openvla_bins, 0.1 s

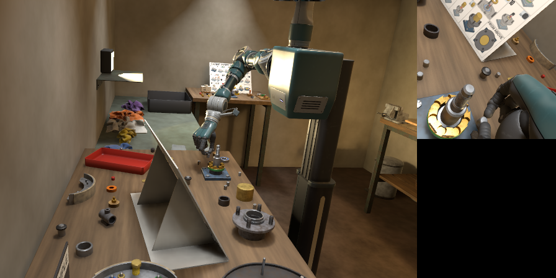R -6 66 1420, 2 98 19, -57 17 -81, 1, tips 17 34 107, 19 55 108, 7 45 63, -10 43 56, -22 41 51. Base. Camera 555, 8 -95 -29

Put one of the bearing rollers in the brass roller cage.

132 131 127 132 129 124 1 128 128 128 128 128 128 128 128 128 128 128 128 128 128 128 128 128 128
